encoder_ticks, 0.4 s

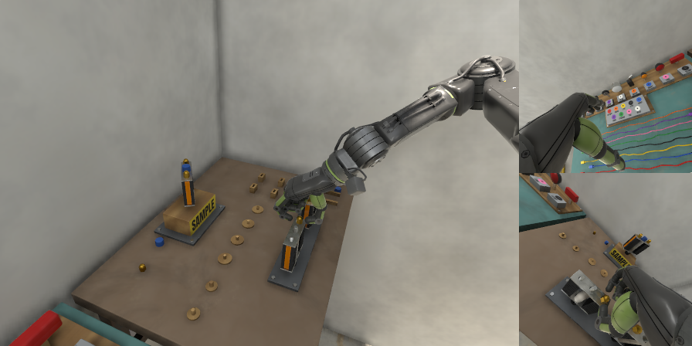R joints 43 98 -63 130 48 -45 57, 374 -387 107, 1 0 -100, 100 -7 1, 14, tips 17 26 107, 18 67 108, 7 44 74, -9 39 64, -21 39 59. L joints 86 54 -43 97 68 -103 31, 512 320 382, 0 0 -100, -100 0 0, 96, tips 15 12 123, 21 -106 124, 4 -106 125, -13 -107 122, -28 -104 102. Torso joints 438. Base. Camera 401 137 547, 11 -85 -52, -99 -14 3
2533,3163,1328,3528,2594,1538,2702,14,17,26,107,18,67,108,7,44,74,-9,39,64,-21,39,59,3022,2661,1558,3155,2824,871,2402,96,15,12,123,21,-106,124,4,-106,125,-13,-107,122,-28,-104,102,438,0,0,2048

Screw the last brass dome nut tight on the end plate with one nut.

2565,3133,1399,3515,2684,1455,2648,14,16,26,106,18,68,108,7,44,74,-10,40,66,-21,39,59,3022,2660,1558,3153,2823,872,2401,96,15,12,123,21,-106,124,4,-106,125,-13,-107,122,-28,-104,102,438,0,0,2048
